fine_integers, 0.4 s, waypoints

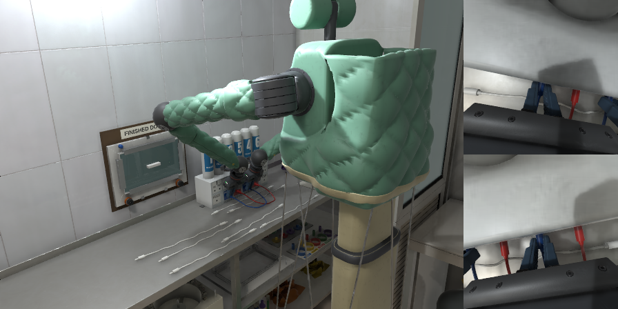R 712 -190 46, 40 4 -92, 9 -100 0, 12. L 703 -50 49, 41 3 -91, 8 -100 0, 12. Base. Camera -763 1078 880, 75 -59 -31, -63 -78 -4
71215,-19033,4571,-30537,-1445,-6420,1182,70329,-5015,4882,-30562,-1235,-6601,1182,0,0,0

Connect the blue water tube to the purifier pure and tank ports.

71215,-19033,4571,-30509,-1436,-6533,0,70174,-4890,4482,-30524,-1313,-6730,0,0,0,0
